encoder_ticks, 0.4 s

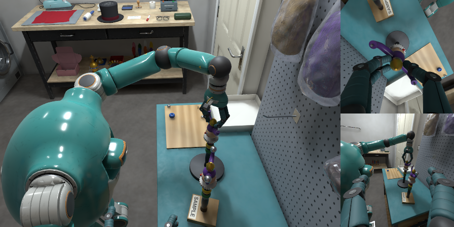R joints 15 46 62 127 -43 89 -120, 266 -306 410, 32 95 -7, 94 -31 13, 126, tips 0 -75 146, 12 74 147, -12 74 147. L joints 108 49 -63 84 -81 104 -161, 519 114 301, 0 -1 -100, -75 66 -1, 24, tips 0 21 145, 12 -20 146, -12 -21 146. Torso joints 455. Base. Camera 323 -564 934, 4 76 -65, 100 -6 -1
2223,2567,2749,3491,1564,3062,683,126,0,-75,146,12,74,147,-12,74,147,3272,2611,1334,2999,1128,3234,213,24,0,21,145,12,-20,146,-12,-21,146,455,0,0,2048

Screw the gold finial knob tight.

2222,2565,2747,3490,1562,3064,681,126,0,-75,146,12,74,147,-12,74,147,3286,2615,1306,2998,1142,3218,588,30,0,24,145,12,-23,146,-12,-23,146,456,0,0,2048
